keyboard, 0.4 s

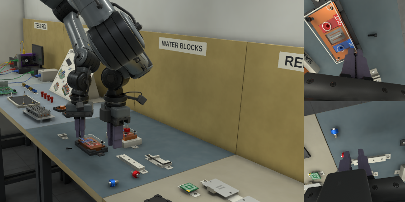R -101 393 994, 0 100 -1, -60 0 80, 18. L -258 456 1237, 0 100 0, -100 0 -3, 6. Base. Camera 505, 1 25 97, 100 -3 0

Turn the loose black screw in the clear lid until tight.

R> a30 r7 w41 L> r12 q4 z15
